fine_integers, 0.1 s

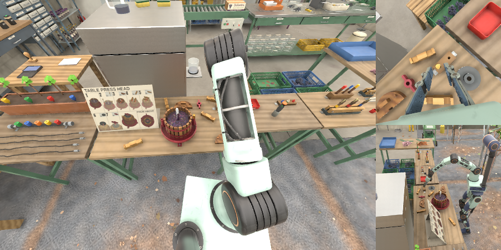R 687 6 892, 38 -13 -92, -32 -95 0, 37. Base. Camera -9 145 1540, 56 8 -82, 14 -99 0
68677,586,89219,29755,-4817,6133,3677,0,0,0

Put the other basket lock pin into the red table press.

68888,514,88419,29767,-4815,6150,3677,-1,-1,0
